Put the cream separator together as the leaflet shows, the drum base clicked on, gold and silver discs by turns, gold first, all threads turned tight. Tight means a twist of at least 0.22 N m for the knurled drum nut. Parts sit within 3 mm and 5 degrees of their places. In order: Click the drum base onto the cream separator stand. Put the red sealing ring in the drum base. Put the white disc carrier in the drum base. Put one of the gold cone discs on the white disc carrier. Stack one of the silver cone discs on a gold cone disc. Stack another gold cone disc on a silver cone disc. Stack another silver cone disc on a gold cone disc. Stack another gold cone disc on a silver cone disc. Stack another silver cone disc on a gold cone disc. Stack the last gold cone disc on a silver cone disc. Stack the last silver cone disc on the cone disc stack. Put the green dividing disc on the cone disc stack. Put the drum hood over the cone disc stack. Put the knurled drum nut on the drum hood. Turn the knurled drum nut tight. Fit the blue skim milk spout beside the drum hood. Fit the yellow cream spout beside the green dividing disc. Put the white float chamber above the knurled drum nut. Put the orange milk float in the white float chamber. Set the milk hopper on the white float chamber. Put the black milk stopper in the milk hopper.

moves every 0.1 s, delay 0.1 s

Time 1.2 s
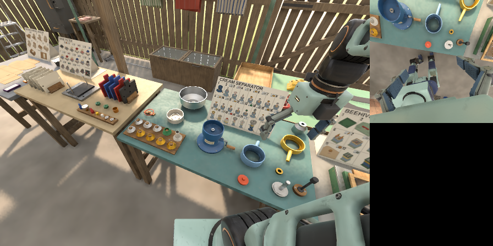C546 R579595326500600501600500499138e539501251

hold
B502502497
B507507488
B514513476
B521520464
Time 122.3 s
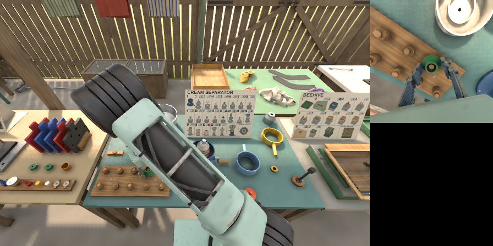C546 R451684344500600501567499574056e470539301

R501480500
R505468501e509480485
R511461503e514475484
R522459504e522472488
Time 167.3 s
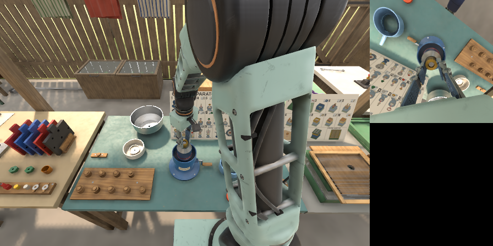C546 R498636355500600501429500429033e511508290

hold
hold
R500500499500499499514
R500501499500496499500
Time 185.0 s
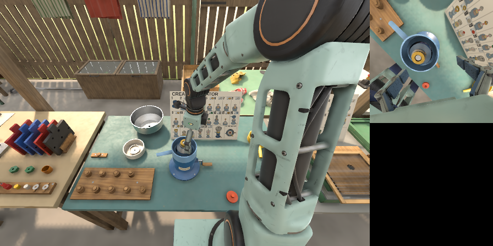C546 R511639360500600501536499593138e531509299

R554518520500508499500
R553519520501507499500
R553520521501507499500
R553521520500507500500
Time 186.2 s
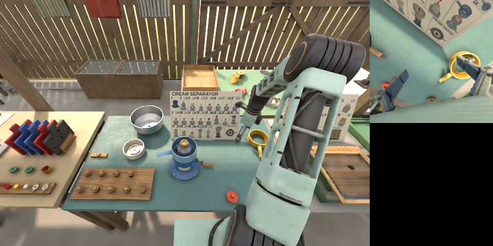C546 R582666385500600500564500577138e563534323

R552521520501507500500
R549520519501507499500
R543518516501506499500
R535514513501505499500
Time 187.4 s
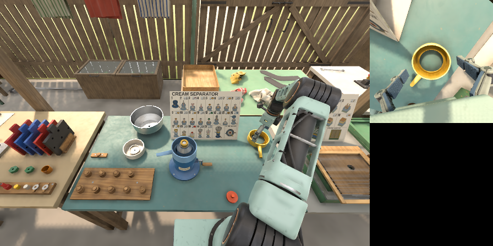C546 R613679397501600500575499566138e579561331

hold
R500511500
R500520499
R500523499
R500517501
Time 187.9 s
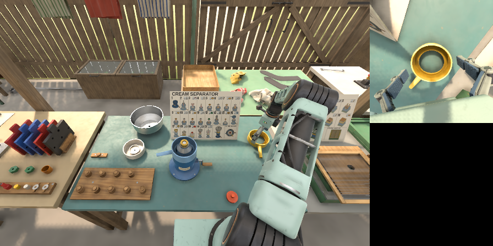C546 R613683396501600500575499566138e579564331

R500512500
R500507500
R501503500
hold
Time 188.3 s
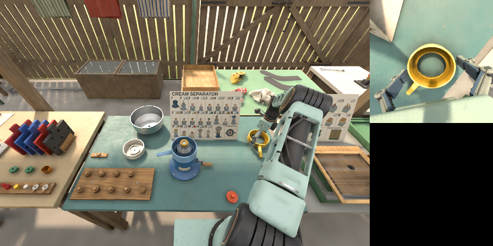C546 R613689396501600500575499566138e580568333

R500500500
hold
R500500500500500500472
hold
hold
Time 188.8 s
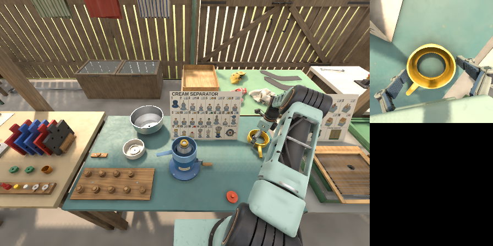C546 R613689397501600500575499566137e580568333

hold
hold
hold
R500498500
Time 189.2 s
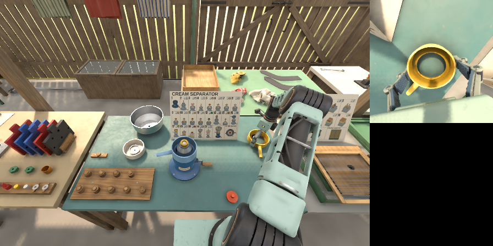C546 R613689397501600500575499566119e580568333

R500490500
R499479500
R493466497500498500500
R484459494500496500500
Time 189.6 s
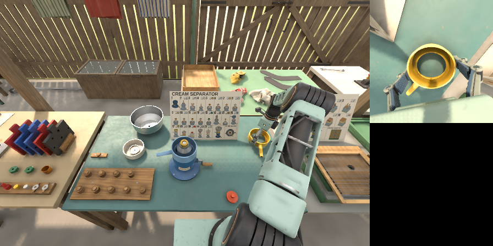C546 R613684396501600501575499566119e579565332

R470461489499494500500
R457466485499491500500
R449470481499489500500
R447473479499488501500
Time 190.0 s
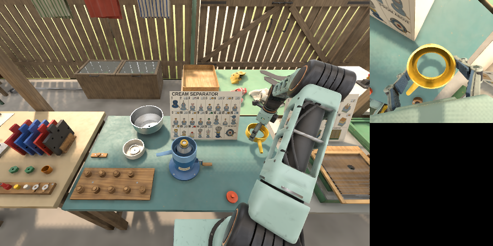C546 R601668392502600501569498573119e573546326

R446476479499488501500
R446476480499488501500
R446476480498488501500
R446476480498488501500
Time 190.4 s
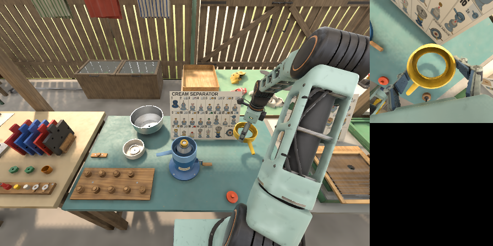C546 R578657384501600502555498584119e562529318

R447476480499488501500
R447475481499488501500
R446475480499488500500
R447476481499489500500
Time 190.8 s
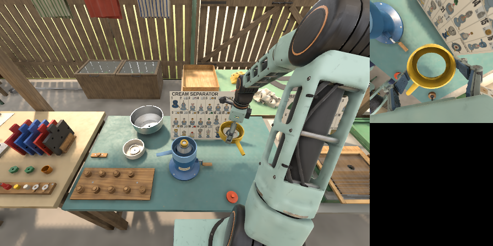C546 R555646375501600501539498592119e551518309

R446476480499488501500
R447477480499488501500
R446479480499488501500
R445482480499488500500
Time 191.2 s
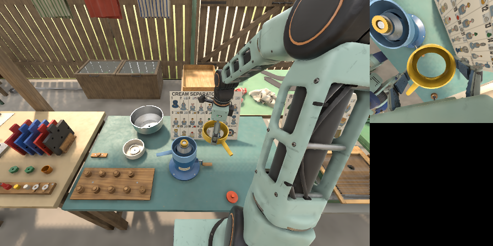C546 R531636367501600501522499598119e541510299

R446488480499488500500
R450494481500489501500
R458497485500491501500
R469499488499493501500
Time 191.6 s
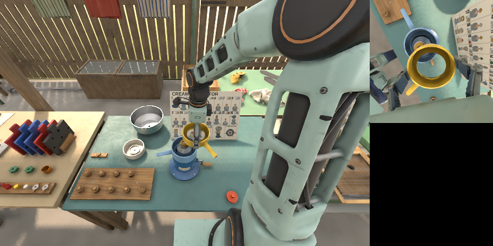C546 R508631358501600501504499600119e533507293

R481500493499496501500
R490500497500498501500
R496500499500499500500
R498500499
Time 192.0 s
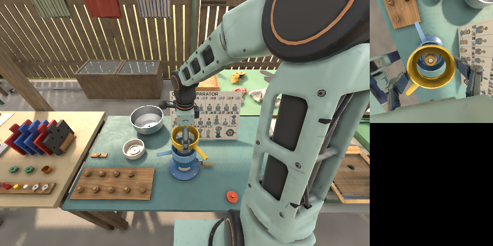C546 R499630355500600501497499600119e531507293

hold
hold
hold
R499513500
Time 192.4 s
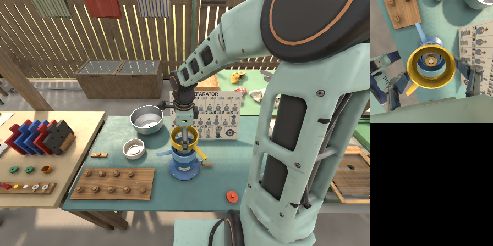C546 R498630355500600501497499600119e531507293

R498525499
R499525500
R500518500
R500513499
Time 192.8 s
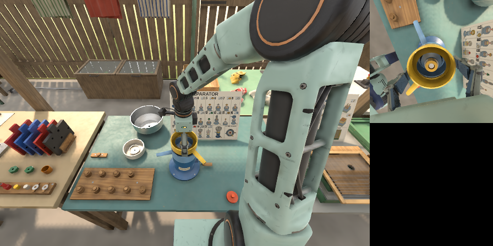C546 R498639354501600501497499600119e530509298

R500510500
R500506501
R500504500
hold
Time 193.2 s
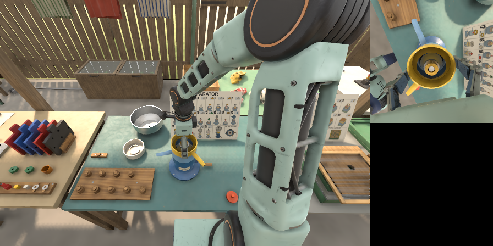C546 R498643355500600501497499600119e530511302

hold
R500500500
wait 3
R500500500500500500519
hold
R501501500
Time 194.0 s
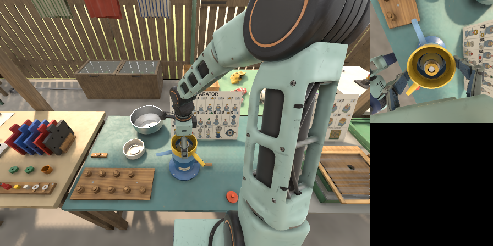C546 R497643355500600501497499600127e530511302

hold
R500500500
hold
R500495500
R500487500
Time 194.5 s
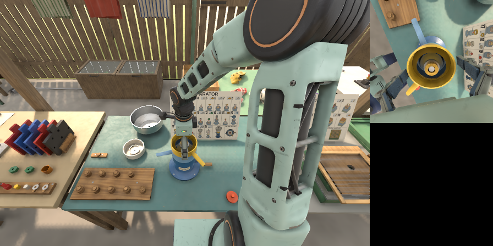C546 R498643354500600501497499600138e530511302

R496479501500502500500
R486473504500505500500
R473477509500509500500
R460495514500514500500
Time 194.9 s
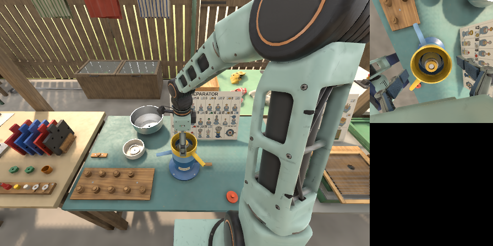C546 R495635355500600501500499600138e529508297

R452514516500518500500
R449525516500518500500
R451528516500517501500
R453530516501517501500
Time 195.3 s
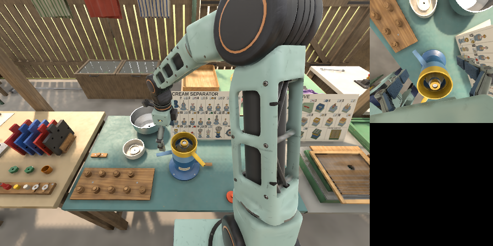C546 R476638362501600500524499597138e520515307

R453531516501518501500
R453531515501517501500
R453531515501517501500
R452531516501517500500
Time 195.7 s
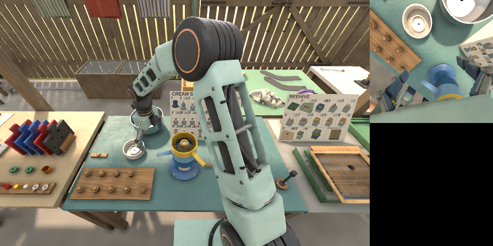C546 R456651369500600500548500587138e505528319

R453530515501517500500
R455530515502516501500
R460527514502514501500
R468521511501512501500
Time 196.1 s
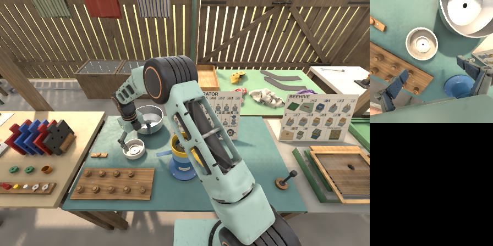C546 R436664375501600500569499572138e489546325

R477515508501509501500
R487508505501505501500
R493504503
R497502502501501501500
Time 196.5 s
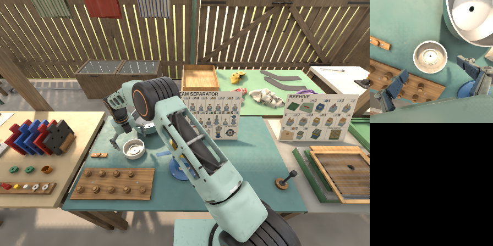C546 R425671379501600500578499562138e481557327

hold
hold
hold
hold
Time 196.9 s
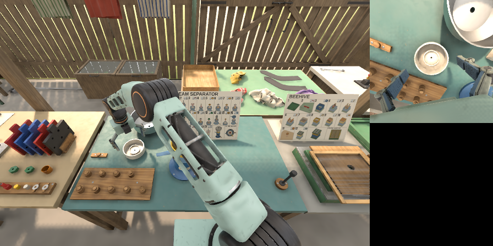C546 R424671379500600501579499562138e480558327

R500512500
R500524500
R500530500
R500527501
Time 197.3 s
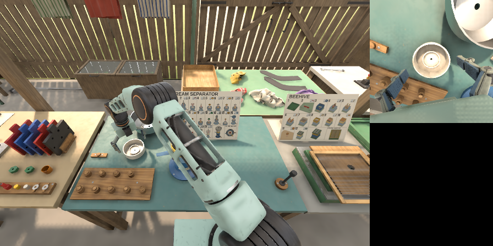C546 R424678379500600501579499562138e480561327

R500523500
R500520500
R499514500
R500508500
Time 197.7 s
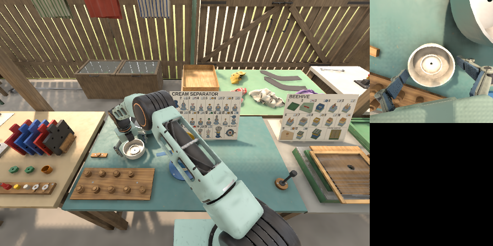C546 R424688379500600501579499562138e478568329

hold
R500501500
R500500500
hold
R500500500500500500472
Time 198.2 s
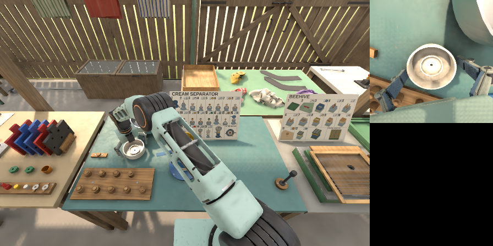C546 R424689379500600501579499562138e477570329

hold
hold
hold
hold
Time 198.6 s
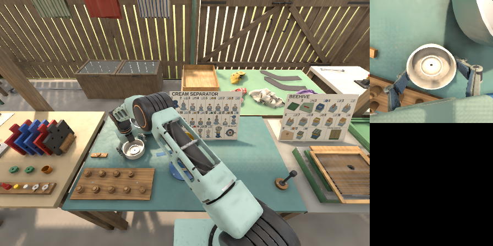C546 R424689379500600501579499562119e477570329

hold
R500499500
R500490500
R501479500
R504467499
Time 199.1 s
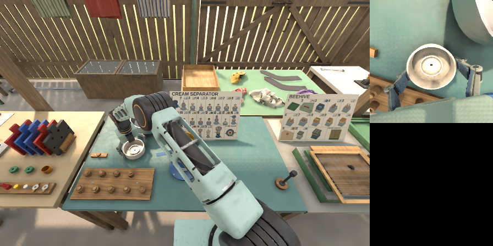C546 R424688379500600501579499562118e478569329

R509459497
R518453494
R528452491
R534455489
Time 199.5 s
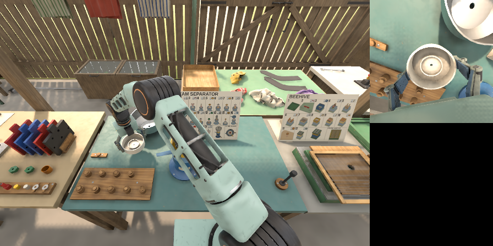C546 R429671378500600502579499562118e483554326

R538457488
R539458487
R539459487
R539459488
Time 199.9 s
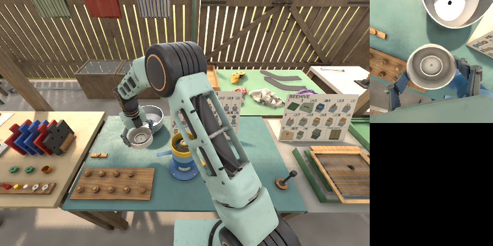C546 R444652373499600502579499562118e495533319

R540459487
R541462486
R543467486
R549476485
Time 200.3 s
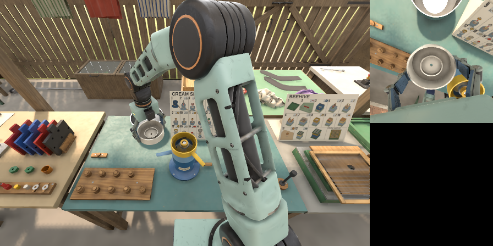C546 R461635367499600502579499562118e509518308

R553487483
R553496483
R548501484
R540502488
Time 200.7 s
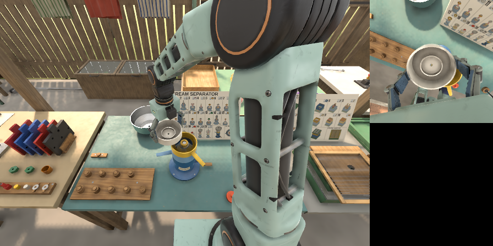C546 R483628359499600502579500562118e520509296

R531502490
R518501494
R509501497
R504500499
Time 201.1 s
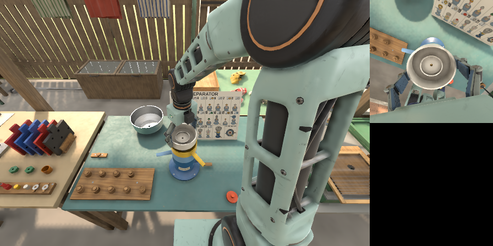C546 R497629355500600501579499562118e525506290

hold
R501500500
hold
hold
hold
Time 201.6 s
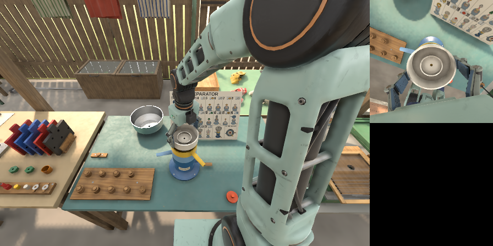C546 R498629355500600501579499562118e525506290

R500505500
R500511500
R500512500
R500508500
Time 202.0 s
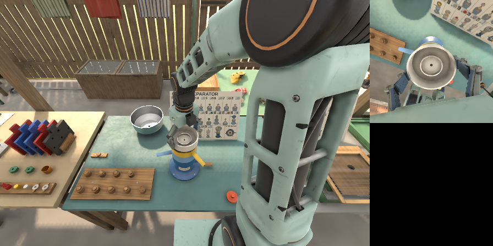C546 R498633355500600501579499562118e525506292

R500505500
R500503500
R500501500
hold
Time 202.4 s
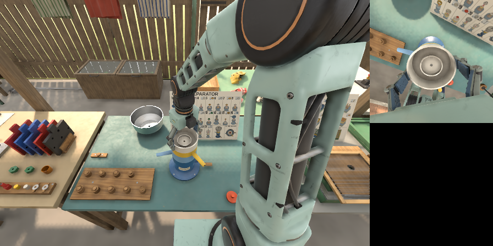C546 R498635355500600501579499562118e524507293

R500500500
hold
R500500500500500500518
hold
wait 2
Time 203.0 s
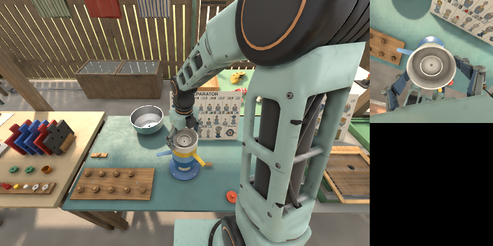C546 R498635355500600501579499562130e524507293

hold
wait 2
R500499500
R500498500
R500491500
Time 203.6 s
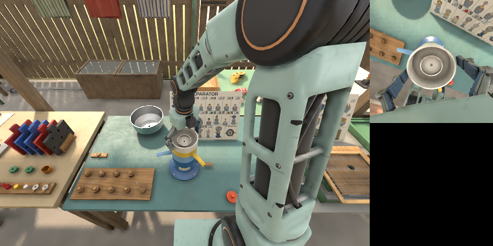C546 R498634355500600501579499562137e524507293

R500484500
R500479500
R500478500
R500484500
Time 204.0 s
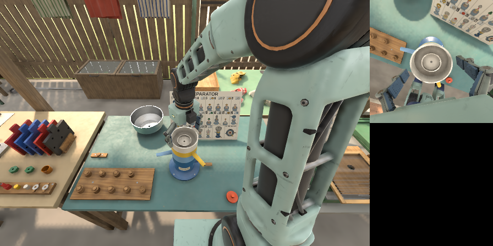C546 R498627355500600501579499562137e525505289

R500491500
hold
hold
hold
B500502500
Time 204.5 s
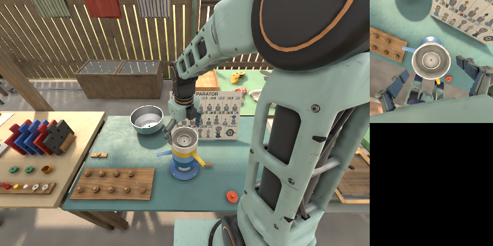C546 R498624355500600501579499562136e526505287

B500506500
B500513500
R499500500 B499520500
B499526500
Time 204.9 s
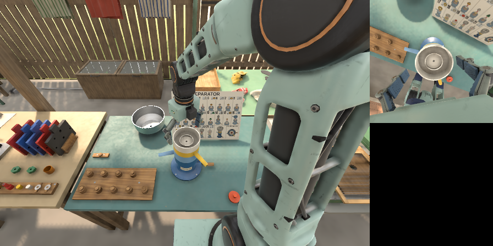C546 R498624355500600501579499562137e526505287

B499530500
B499533500
B499535500
B499534500
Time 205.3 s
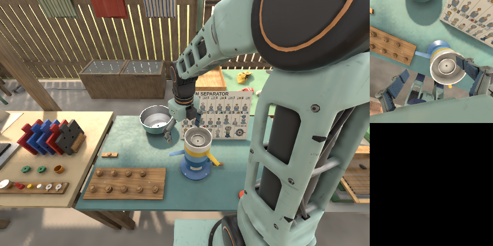C546 R498624355500600501579499562137e528505287

B499531499
B499527499
B499522500
B500516500
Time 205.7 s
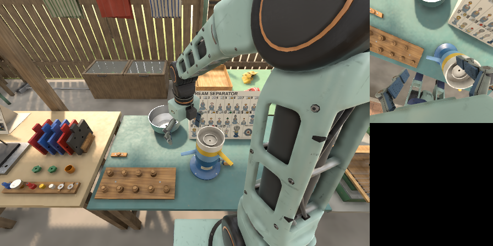C546 R498624355500600501579499562137e527505287

B500509500
hold
hold
hold
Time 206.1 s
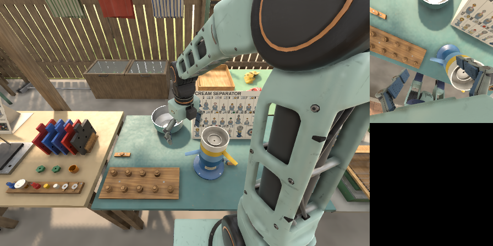C546 R498624355500600501579499562137e526505287

hold
hold
hold
hold
Re495500498
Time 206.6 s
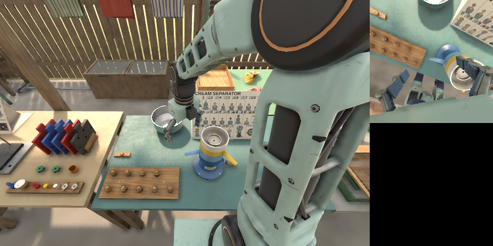C546 R498624355500600501579499562137e526505287

R500500500500500500460
R505497497500500500460
R515493494500500500460
R527492489500500500460
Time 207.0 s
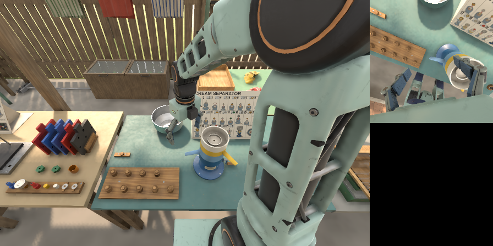C546 R500623354500600501579499562120e525504285

R537494484500500500460
R545497480500500500460
R551499477499500499460
R554500476499500499466
